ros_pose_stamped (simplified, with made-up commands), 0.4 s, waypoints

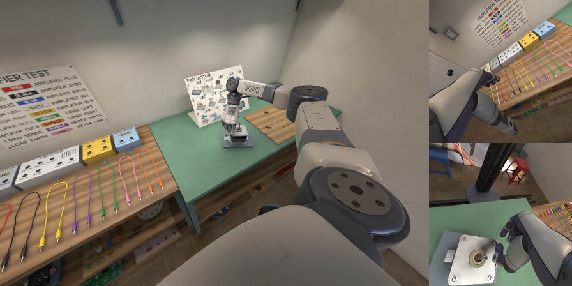R 508 -456 108, 2 -10 -99, -59 80 -9, 6, tips 17 32 106, 18 63 108, 6 43 74, -10 41 66, -22 39 59. L 380 400 386, 0 0 -100, -100 0 0, 96, tips 15 12 123, 21 -106 124, 4 -106 125, -13 -107 122, -28 -104 102. Base. Camera 114 -47 612, 55 -40 -73, -59 -81 0
right_pose: {position: {x: 0.5084, y: -0.4555, z: 0.1075}, orientation: {x: 0.313, y: -0.948, z: 0.051, w: 0.009}}
right_gripper: {position: 0.0060}
right_thumb: {thumb_x: 0.0172, thumb_y: 0.0321, thumb_z: 0.1060}
right_index: {index_x: 0.0178, index_y: 0.0629, index_z: 0.1081}
right_middle: {middle_x: 0.0061, middle_y: 0.0432, middle_z: 0.0737}
right_ring: {ring_x: -0.0098, ring_y: 0.0406, ring_z: 0.0660}
right_little: {little_x: -0.0217, little_y: 0.0392, little_z: 0.0591}
left_pose: {position: {x: 0.3804, y: 0.4002, z: 0.3859}, orientation: {x: 0.707, y: -0.707, z: 0.000, w: 0.000}}
left_gripper: {position: 0.0960}
left_thumb: {thumb_x: 0.0151, thumb_y: 0.0120, thumb_z: 0.1231}
left_index: {index_x: 0.0211, index_y: -0.1057, index_z: 0.1242}
left_middle: {middle_x: 0.0040, middle_y: -0.1062, middle_z: 0.1253}
left_ring: {ring_x: -0.0125, ring_y: -0.1069, ring_z: 0.1215}
left_little: {little_x: -0.0281, little_y: -0.1044, little_z: 0.1022}
base: {forward: 0.0000, left: 0.0000, turn_left: 0.000}

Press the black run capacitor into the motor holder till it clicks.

right_pose: {position: {x: 0.5084, y: -0.4555, z: 0.1122}, orientation: {x: 0.313, y: -0.948, z: 0.051, w: 0.009}}
right_gripper: {position: 0.0061}
right_thumb: {thumb_x: 0.0171, thumb_y: 0.0320, thumb_z: 0.1060}
right_index: {index_x: 0.0180, index_y: 0.0626, index_z: 0.1072}
right_middle: {middle_x: 0.0058, middle_y: 0.0436, middle_z: 0.0739}
right_ring: {ring_x: -0.0098, ring_y: 0.0406, ring_z: 0.0662}
right_little: {little_x: -0.0215, little_y: 0.0392, little_z: 0.0591}
left_pose: {position: {x: 0.3805, y: 0.4002, z: 0.3858}, orientation: {x: 0.707, y: -0.707, z: 0.000, w: 0.000}}
base: {forward: 0.0000, left: -0.0001, turn_left: 0.000}
